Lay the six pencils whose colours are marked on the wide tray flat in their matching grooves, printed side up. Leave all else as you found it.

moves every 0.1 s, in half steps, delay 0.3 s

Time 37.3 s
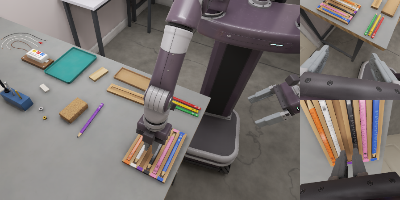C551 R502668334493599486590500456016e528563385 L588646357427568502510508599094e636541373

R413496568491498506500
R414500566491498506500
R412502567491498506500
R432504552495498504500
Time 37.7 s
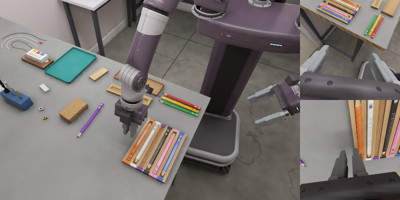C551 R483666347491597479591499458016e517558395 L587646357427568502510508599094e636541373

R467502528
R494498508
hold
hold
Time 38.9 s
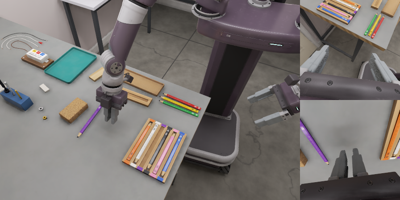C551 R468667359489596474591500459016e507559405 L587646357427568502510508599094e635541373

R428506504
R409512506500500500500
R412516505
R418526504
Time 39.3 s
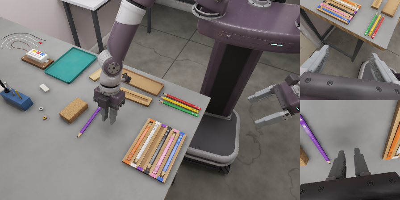C551 R463668359488596474591500459022e506560405 L588646357427568502510508599094e635541373

R426534503
R456536503
R483532503
R499520502
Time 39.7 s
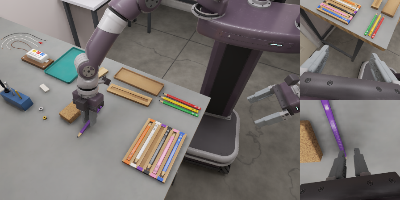C551 R445673360489596475591499459022e497573407 L587646357427568501510508599094e635541373

R502510501
R502504501
hold
R502498501
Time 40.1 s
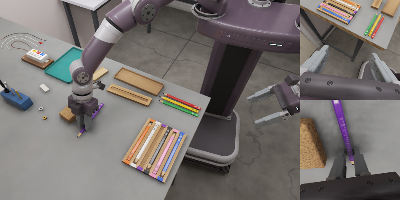C551 R441679360489596474591500459022e495584408 L587646357427568502510508599094e636541373

hold
R503496500500500500478
hold
hold
R503498502
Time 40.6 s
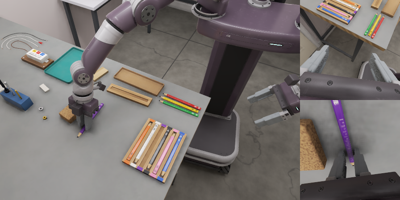C551 R441680360488596474591500459022e495584408 L587646357427568502510508599094e636541373

hold
hold
hold
hold
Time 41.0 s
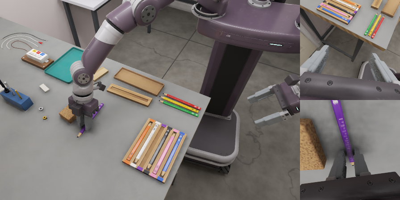C551 R441680360488596474591500459018e495585408 L587646357427568502510508599094e636541373

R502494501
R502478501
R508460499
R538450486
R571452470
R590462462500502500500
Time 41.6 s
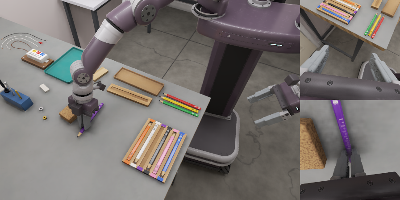C551 R441678360488596474591500459011e495583408 L587646357427568502510508599094e636541373

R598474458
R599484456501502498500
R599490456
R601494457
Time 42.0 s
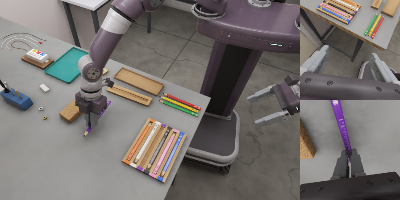C551 R452669355487596474591501458011e501569404 L587646357427568502510508599094e636541373

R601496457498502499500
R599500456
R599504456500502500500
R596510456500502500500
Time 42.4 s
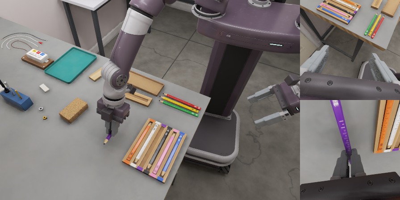C551 R472667346487596475590501457011e512562397 L587646357427568502510508599094e635541373

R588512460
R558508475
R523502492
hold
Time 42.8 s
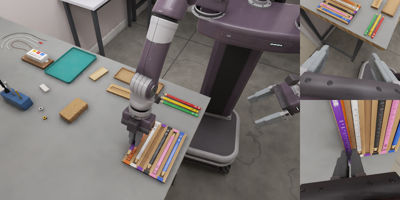C551 R493668336486596475590501455011e523560390 L587646357427568502510508599094e635541373

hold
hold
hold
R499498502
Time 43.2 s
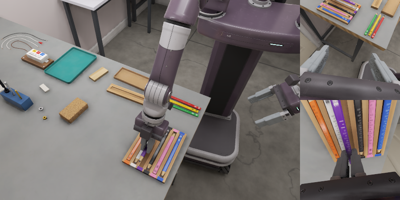C551 R500670333487596474590501455011e527561388 L588646357427568502510508599094e636541373

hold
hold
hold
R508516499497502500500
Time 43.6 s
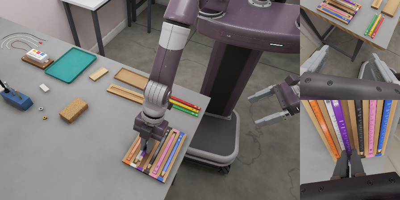C551 R500670333487596474590500455011e527561388 L588646357427568502510508599094e635541373

R514534498494502501500
R511534498
R506522499
R502510501499500502500
R502504504
